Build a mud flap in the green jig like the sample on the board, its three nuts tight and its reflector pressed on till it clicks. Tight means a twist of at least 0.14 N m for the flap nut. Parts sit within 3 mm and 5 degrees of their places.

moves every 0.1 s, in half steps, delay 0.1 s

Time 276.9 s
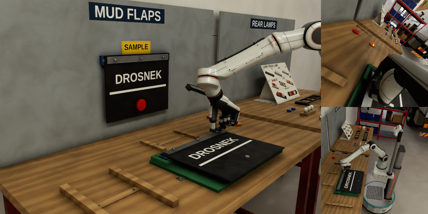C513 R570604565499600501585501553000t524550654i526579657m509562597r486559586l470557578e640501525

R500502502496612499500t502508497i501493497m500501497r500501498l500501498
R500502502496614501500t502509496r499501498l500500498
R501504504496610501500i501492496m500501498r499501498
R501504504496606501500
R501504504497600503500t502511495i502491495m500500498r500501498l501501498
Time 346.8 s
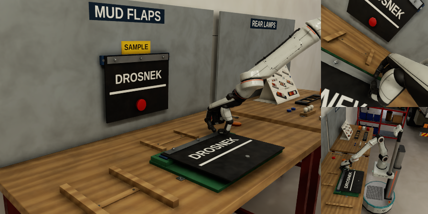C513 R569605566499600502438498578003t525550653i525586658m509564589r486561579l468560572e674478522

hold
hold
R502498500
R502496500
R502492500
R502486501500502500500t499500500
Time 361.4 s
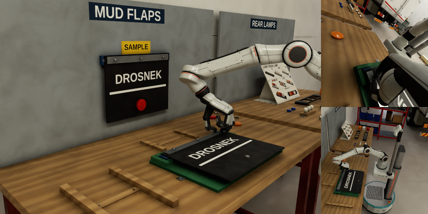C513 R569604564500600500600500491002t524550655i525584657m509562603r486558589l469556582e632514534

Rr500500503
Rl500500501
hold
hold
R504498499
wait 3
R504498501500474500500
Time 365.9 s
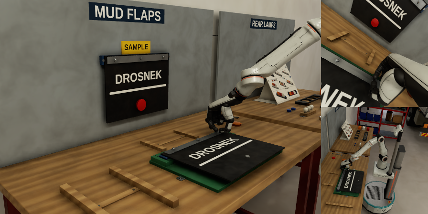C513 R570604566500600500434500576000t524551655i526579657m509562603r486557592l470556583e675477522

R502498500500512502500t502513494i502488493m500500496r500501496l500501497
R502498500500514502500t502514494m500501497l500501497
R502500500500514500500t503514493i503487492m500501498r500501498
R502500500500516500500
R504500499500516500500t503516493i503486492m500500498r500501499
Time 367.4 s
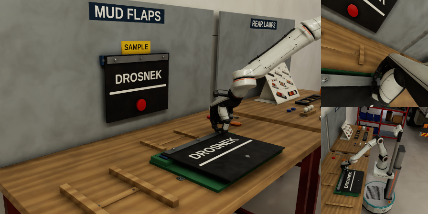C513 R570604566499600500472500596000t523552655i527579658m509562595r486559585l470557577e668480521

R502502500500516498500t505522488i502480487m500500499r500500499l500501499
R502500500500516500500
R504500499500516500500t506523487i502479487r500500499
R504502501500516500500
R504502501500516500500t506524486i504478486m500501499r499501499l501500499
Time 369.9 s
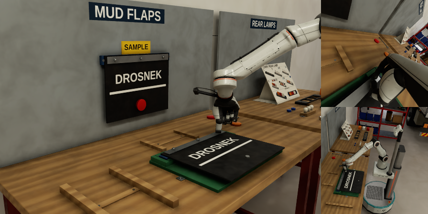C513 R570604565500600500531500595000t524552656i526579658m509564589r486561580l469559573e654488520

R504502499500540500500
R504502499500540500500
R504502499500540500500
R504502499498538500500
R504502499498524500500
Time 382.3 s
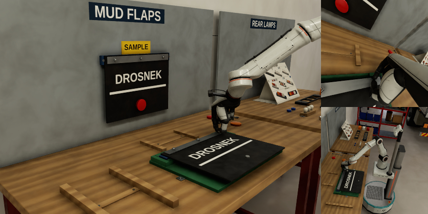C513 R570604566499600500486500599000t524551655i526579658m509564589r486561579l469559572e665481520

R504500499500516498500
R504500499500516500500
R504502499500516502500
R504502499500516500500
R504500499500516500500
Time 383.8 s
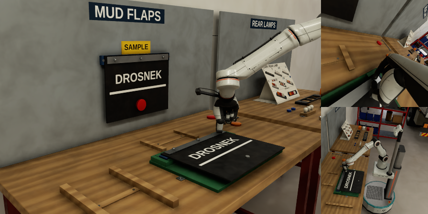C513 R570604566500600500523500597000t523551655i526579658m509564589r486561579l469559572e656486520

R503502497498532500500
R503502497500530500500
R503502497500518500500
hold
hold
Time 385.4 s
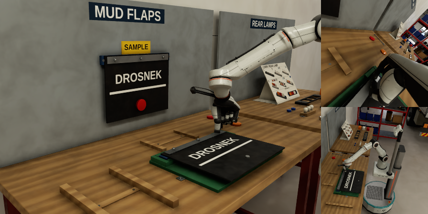C513 R570604566500600500542500591000t523551655i527579658m509564589r486561579l469559572e651490521

Rt500498500i499502500
R504502499498502500500t500497500i499502500
Rt500496500i500503500
R502498501t500494500i499508499m500499503r500499502l500499502
Rt501497500i499508499m500498509r500499505l501498505
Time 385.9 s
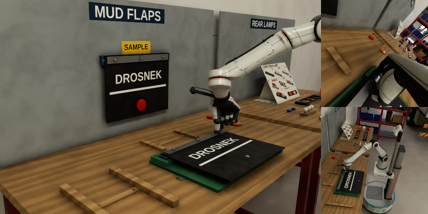C513 R570604565500600500544500590003t523548655i526581658m509564589r486561579l469559572e651490521

Rt501500500i499504499m500497511r500498505l502496506
Ri500500499m499499510r500498509l501498507
Ri500498500m499500507
Ri500498500m500500503r499500505l500500505
Rm500500503r500500503
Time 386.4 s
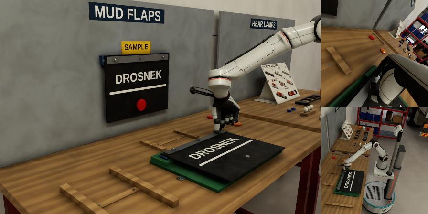C513 R570604565500600500544500590007t524546655i525588657m509561602r486557590l469556581e651490521

Rr500500503
Rm500501502l501500501
Rl501500501
hold
Rt500497500i499503500
R502494500t500491500i499509499
R502490501t499486500i498513499
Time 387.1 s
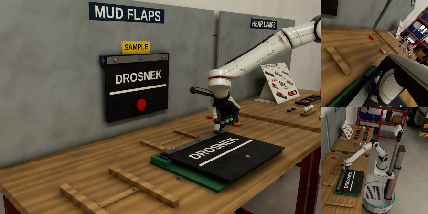C513 R570604565500600500544500590007t524546655i525587657m509562605r486558594l470555584e651490521

R503480503t496484508i497516508
R504472509502500501500t496489510i498511511
R508464525504500507500t498493509i498507509
R511460543508500517500t498498503
R516464566515502527500t499500501
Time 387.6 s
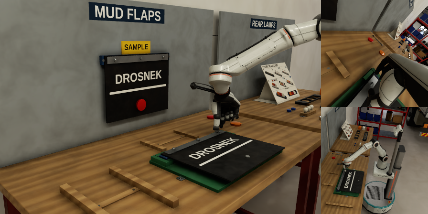C513 R570599568498600501544500590036t520527665i522607667m509562605r486558594l470555584e654488521

R518474582521502536500t499500501
R521484596525502541500t502499501
R521492602527502543500t502499500
R520500606526502537500
R519506609521504526500
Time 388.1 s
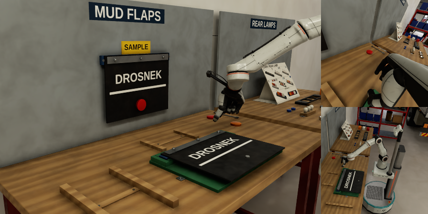C513 R573593592466592519545498589038t521526666i521608668m509562605r486558594l470555584e668481524

R516510616514504515500
R513512620508504508500
R514514624
R513516620500502500500
R513520620498504499500
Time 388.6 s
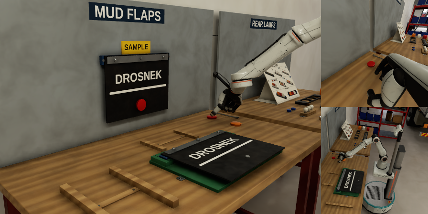C513 R575595624455585529548496588038t521526666i521608668m509562606r486558594l470555584e666483535

R514524622496504499500
R514528614
R513528604499502504500
R510526584501502506500
R509524564503502505500
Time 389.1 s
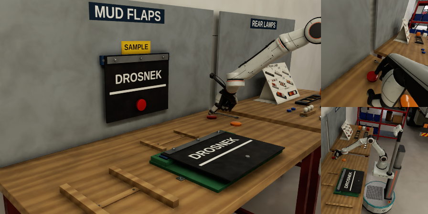C513 R578603657455586525549500587038t521526666i521608668m509562606r486558594l470555584e660495554

R505516538503502505500
R503510522
hold
hold
R502500500
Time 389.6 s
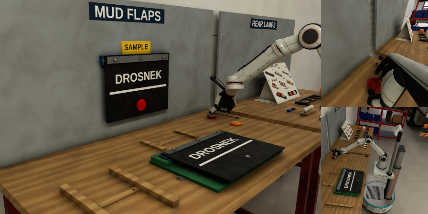C513 R579607664453584527549500587038t521526666i521608668m509562606r486558594l470555584e659497557

hold
hold
hold
R501498498
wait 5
R500498500
hold
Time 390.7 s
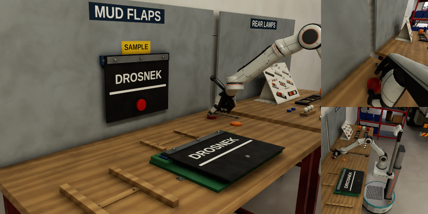C513 R579607664453584527550500587038t521526666i521608668m509562606r486558594l470555584e659498557

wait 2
R501500498
R501504498
R502506500
R500508500
R500508500
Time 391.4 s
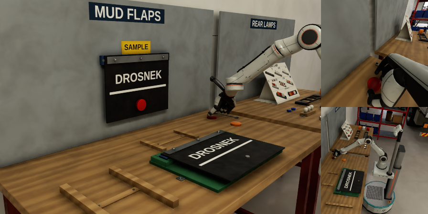C513 R579608664453584527550500587038t521526666i521608668m509562606r486558594l470555584e659498557

R500508500
R502508500
R502508500
R502510500
R502508500
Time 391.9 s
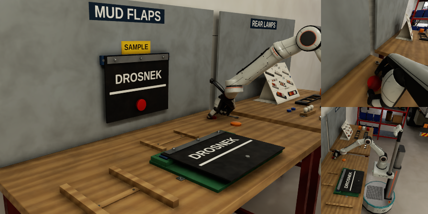C513 R578611664453584527550500587038t521526666i521608668m509562606r486558594l470555584e658500558

R502510500
R502510500
R502498500
hold
Ri500500499
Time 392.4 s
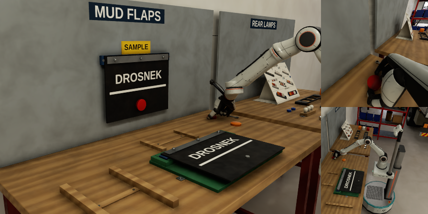C513 R578612665453584527550500587038t522526666i521607668m509562606r486558594l470555584e657500559

R501498498
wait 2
R502504500t500503495i501496494
R502510500t501505491i502495491
R502510500t501505491i502495491
R502502500t500503499i500499501
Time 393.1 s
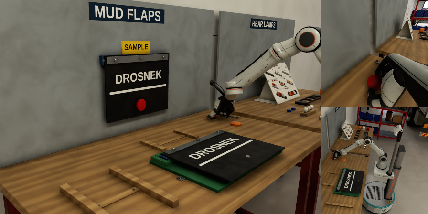C513 R578613664453584527550500587033t522529661i522604661m509562606r486558594l470555584e657501559

Rt499505503i500494502m500500497r500500497l500501498
Rt500510502i501488500m500499495r500500496l501500496
Rt501513499i502486497r500500496l501501496
Rt501513497i502487495m500500495r500500496l501501496
Rt501513495i502489495m500500495r500500496l501501496
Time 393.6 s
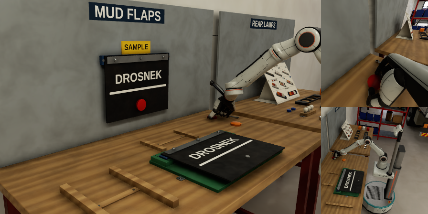C513 R578613665453584527550500587030t522530661i523601661m509561601r486558590l470556581e657501559

Rt500512495m500500496r500501496
Rt500508497i501493498m500500496r500501496l500501497
Rt499506498i500495499m500501496
Rt500504499i500497499m500501498r499502498
Rt500503499i500498499m500501501r499501501l500500501
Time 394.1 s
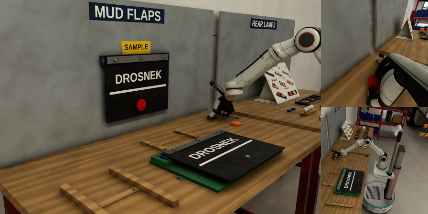C513 R578613665453584527550500587030t522530660i523601660m509562594r486558584l470558576e657501559

Ri500498500m500500504r499500502l500499502
R501498498r500499503l501499503
R503492497m500500503
R502484491m500500502r500500502
R502476481
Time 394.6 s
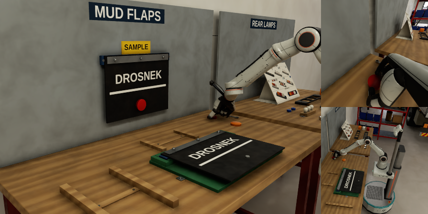C513 R578613664453584527550500587031t522530660i523602660m509562597r486558586l470557578e657500559

R503468460t500504499i500496498
R504462439500498500500i501496498m500500499r500500499
R504462415t501505499i501495498l500500499
R503466396500496500500t501506498m500500498r500500498
R502472382500494500500i501494498m500500498r500501498l500500499
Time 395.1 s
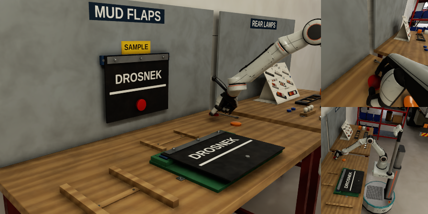C513 R579605651452584527549500587030t522531659i523602660m509562598r486558587l470557579e661492550

R503476378498494500500t500507498i501493497m500500498l501501499
R504480373498494499500i501492497m500500498r500501498l501501498
R504482373498494499500t500508498m500500498
R504486373498494499500t500509498i501491497m500501498r499501498l500500498
R502488376498492500500
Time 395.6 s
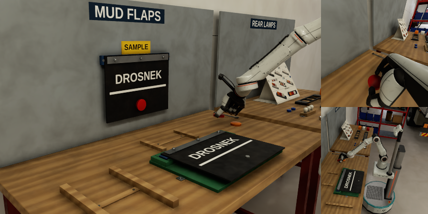C513 R579598619451583526545499589029t523531659i523602659m509562595r486559584l470558576e670481533

R502490374496492501500t501510498i502489496m500501498r500501498l500501499
R504492373496494499500
R504494375498494499500t501511497i502488495m500500498r500501498l500501498
R502494376498492499500
R503494371496492499500t500512497m500500498r499501498
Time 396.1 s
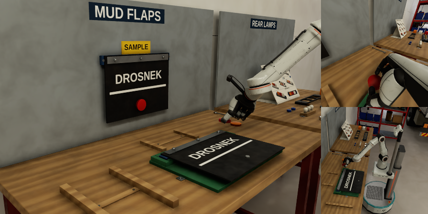C513 R580596585450583523541499591029t523532659i523601659m509564592r486561582l469559574e678476520

R504496373496492501500
R502498374498492500500
R502500374498492499500
R502500374496492499500
R502502374496492499500
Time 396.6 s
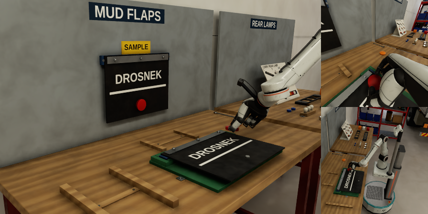C513 R580595551449583520535499594029t523532658i523602659m509564590r485561580l469559573e682475512

R502504374498492499500
R502506376498492499500
R503508380496492501500
R503510386496494501500
R501512405498494499500
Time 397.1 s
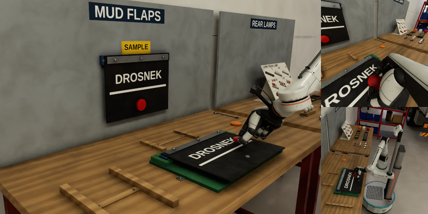C513 R581596517447583517530499595029t523532658i523602659m509564590r485561580l468559573e680476503

R501512428
R501508454
R500506473
R500502490
R501500498498498500500
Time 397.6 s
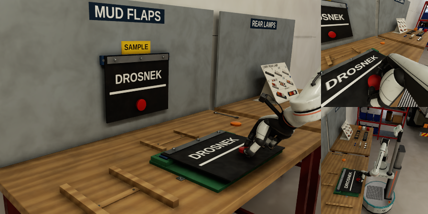C513 R581599500448584516528499596029t523532658i523602659m509564590r485561580l468559573e676479496

R502498501498498500500
hold
hold
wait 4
R500500502
hold
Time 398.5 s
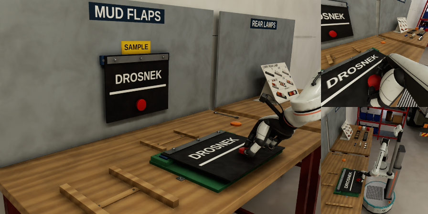C513 R581599499447584515527500596029t523532658i523602659m509564590r485561580l468559573e676478497

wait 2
R502500501
R502504501502500500500
R504506501503500497500
R504508501503500497500
R504508501503500497500
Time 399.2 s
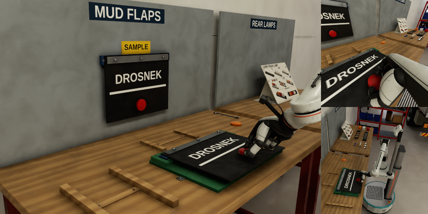C513 R581600499448584516527499596029t523532658i523602659m509564590r485561580l468559573e675479496

R502510501504500499500
R502508501
R502508501
R502508501
R502508501
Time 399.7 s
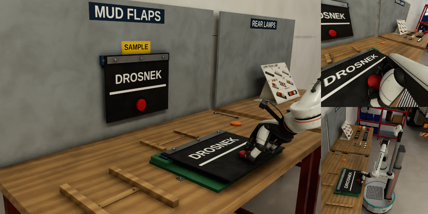C513 R582602499449584518527496596029t523532658i523602659m509564590r485561580l468559573e673480494

R500506502
R500498502
hold
hold
hold
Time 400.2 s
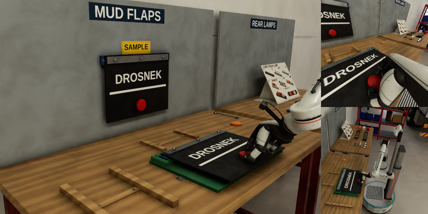C513 R582603499449584518527496596029t523532658i523602659m509564590r485561580l468559573e673480494

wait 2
Rt501509498i502489496m500500499r500500499l500500499
Rt500504499i501495498l501500500
Rt500500501i500500501m500500501r500500501l500500501
Rt498499502i499501503m500500501r500500501l500500501
Rt497499504i499502504
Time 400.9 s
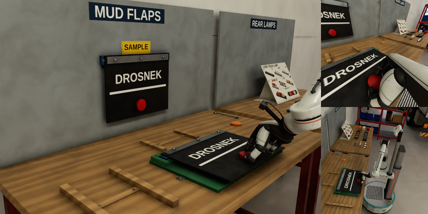C513 R582603499449584518527496596031t523531659i523602659m509564590r485561580l468559573e673480494

Rt500498505i499503505r500500499
Rt500498505i499503505
Ri500502504
Rt498499502
R500496502t497498501i500499500
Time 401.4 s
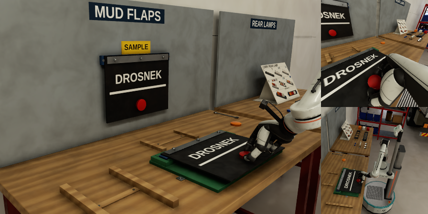C513 R582602499449584517527496596034t522530665i522607667m509564590r485561580l468559573e673480494

R500488502t498497501
R504478507504500499500
R507466513506500499500t501499500m500499504r500499502l501498503
R514472525510500498500t501500499i500501500m500499508r501496505l501499503
R522486538516498496500t501500499m500500508r500497509l502496505
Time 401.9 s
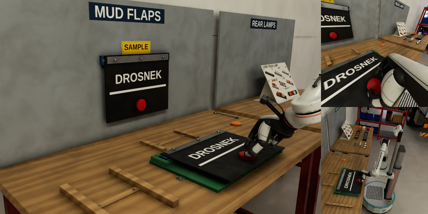C513 R582597501450584520527493596036t521527666i521606666m509563593r486560582l468558575e675479496

R519500535516500498500m500500508r500500506l502497505
R511504520510500500500m500499507r500500504l501498505
R506504509t500499500r500500503
Rm500500503r500499504l501500503
hold
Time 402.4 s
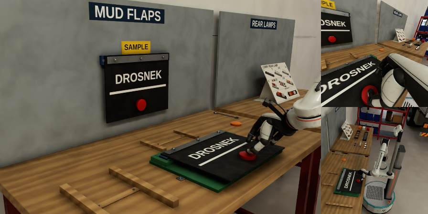C513 R586597508451583527526484595036t521527665i521606666m509562604r486557591l469555582e676478496

Rr500500502l500501502
R500500500r500500501
R500504500l500501501
R500506500
R500510502
R500514502
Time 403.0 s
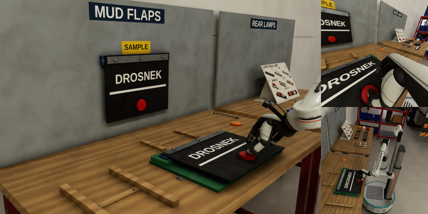C513 R586598507451583527526485595036t522527665i521606666m509562605r486557593l470556584e675479496

R503518503
R501522504
R501524506t497496501
R500528508503502497500t496495502
R500530508t495494503
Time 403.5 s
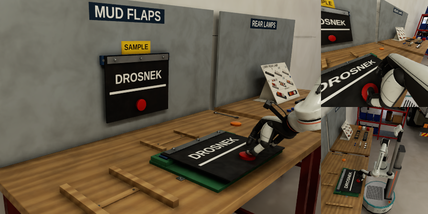C513 R586599506450583525525486596033t525530663i521606666m509562605r486557594l470556584e675479495

R500530510t493493504
Rt490491505
R499526513t488489505
Rt486488505
Rt485487505
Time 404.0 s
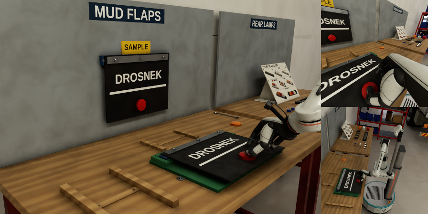C513 R586600506449582524526488596031t528532662i521606666m509562605r486557594l470556584e675479495

Rt483485506i500501501
R500524510t482483511i500507512
R500518508t473480511i500509511
R499508506505500495500t478479510i500507507
R499500506t474479504
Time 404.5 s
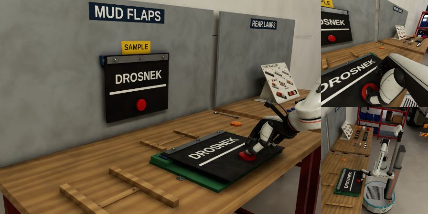C513 R586598506448582524526489596036t527531670i521614677m509562605r486557594l470556584e676478496

R504482501505500497500t483477502
R513460495t483478499
R524436496504500499500t493483498
R529418499t510500501
R533414502t513507502
